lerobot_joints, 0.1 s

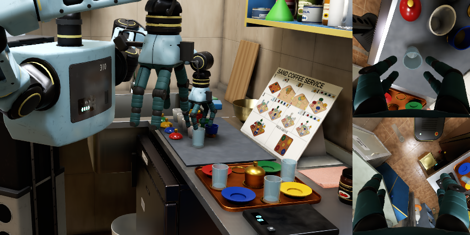R joints 148 52 -123 99 125 -101 -50, 422 -266 335, 0 0 -100, 0 100 0, 112, tips 19 -66 131, 19 66 131, -19 66 131, -19 -66 131. L joints 63 125 -75 129 -83 74 68, 252 480 97, 1 -1 -100, 45 90 0, 56, tips 18 36 131, 19 -36 131, -19 -36 131, -19 35 131. Torso joints 736. Base. Camera 710 -939 526, -35 90 -27, 93 37 3
{"right_j1.pos": 148.5, "right_j2.pos": 52.1, "right_j3.pos": -122.9, "right_j4.pos": 98.7, "right_j5.pos": 124.9, "right_j6.pos": -101.5, "right_j7.pos": -50.0, "right_grip.pos": 100, "right_thumb_x.pos": 18.6, "right_thumb_y.pos": -65.9, "right_thumb_z.pos": 131.1, "right_index_x.pos": 18.6, "right_index_y.pos": 65.8, "right_index_z.pos": 131.2, "right_middle_x.pos": -18.6, "right_middle_y.pos": 65.8, "right_middle_z.pos": 131.2, "right_ring_x.pos": -18.6, "right_ring_y.pos": -65.7, "right_ring_z.pos": 131.2, "left_j1.pos": 63.1, "left_j2.pos": 124.8, "left_j3.pos": -75.3, "left_j4.pos": 128.5, "left_j5.pos": -82.7, "left_j6.pos": 74.1, "left_j7.pos": 68.2, "left_grip.pos": 50, "left_thumb_x.pos": 18.3, "left_thumb_y.pos": 35.8, "left_thumb_z.pos": 130.8, "left_index_x.pos": 18.6, "left_index_y.pos": -36.0, "left_index_z.pos": 131.1, "left_middle_x.pos": -18.6, "left_middle_y.pos": -35.9, "left_middle_z.pos": 131.1, "left_ring_x.pos": -18.6, "left_ring_y.pos": 35.4, "left_ring_z.pos": 131.0, "t1.pos": 735.6, "forward.pos": 0.0, "left.pos": 0.0, "turn_left.pos": 0.0}

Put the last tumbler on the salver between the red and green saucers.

{"right_j1.pos": 148.5, "right_j2.pos": 52.1, "right_j3.pos": -122.9, "right_j4.pos": 98.7, "right_j5.pos": 124.9, "right_j6.pos": -101.5, "right_j7.pos": -50.0, "right_grip.pos": 100, "right_thumb_x.pos": 18.6, "right_thumb_y.pos": -65.8, "right_thumb_z.pos": 131.2, "right_index_x.pos": 18.6, "right_index_y.pos": 65.7, "right_index_z.pos": 131.2, "right_middle_x.pos": -18.6, "right_middle_y.pos": 65.7, "right_middle_z.pos": 131.2, "right_ring_x.pos": -18.6, "right_ring_y.pos": -65.7, "right_ring_z.pos": 131.2, "left_j1.pos": 62.7, "left_j2.pos": 125.3, "left_j3.pos": -76.3, "left_j4.pos": 128.1, "left_j5.pos": -83.2, "left_j6.pos": 73.3, "left_j7.pos": 67.3, "left_grip.pos": 51, "left_thumb_x.pos": 18.3, "left_thumb_y.pos": 36.0, "left_thumb_z.pos": 130.8, "left_index_x.pos": 18.6, "left_index_y.pos": -36.4, "left_index_z.pos": 131.2, "left_middle_x.pos": -18.6, "left_middle_y.pos": -36.2, "left_middle_z.pos": 131.2, "left_ring_x.pos": -18.6, "left_ring_y.pos": 35.5, "left_ring_z.pos": 131.1, "t1.pos": 735.6, "forward.pos": 0.1, "left.pos": 0.0, "turn_left.pos": 0.0}
